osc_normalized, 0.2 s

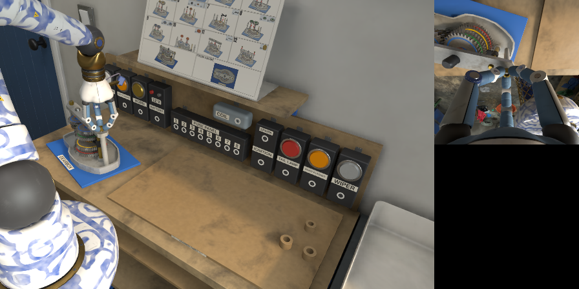R 429 251 167, -1 0 -100, -52 -85 0, 8, tips 0 -12 146, 10 6 146, -11 5 146. Base. Camera -124 -476 685, 72 42 -55, 54 -84 7

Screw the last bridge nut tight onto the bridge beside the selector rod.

[0.006, -0.010, -0.005, 0.000, 0.001, 0.014, 1.00, 0.000, -0.042, 0.019, 0.052, 0.024, 0.030, -0.052, 0.022, 0.025, 0.000, 0.000, 0.000]
